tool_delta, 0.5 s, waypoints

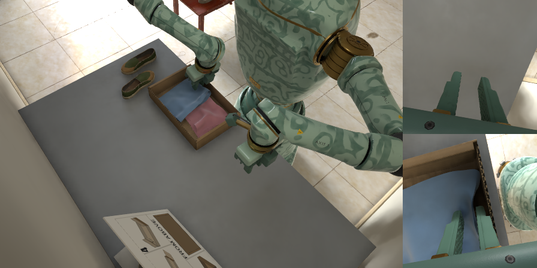R 5 890 756, -16 97 16, 79 3 61, 19. L 149 751 369, 1 100 0, 80 -1 60, 25. Base. Camera 926, 2 85 52, 100 -2 0

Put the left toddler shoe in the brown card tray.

R501500492500500500500 L500500500 B500500500
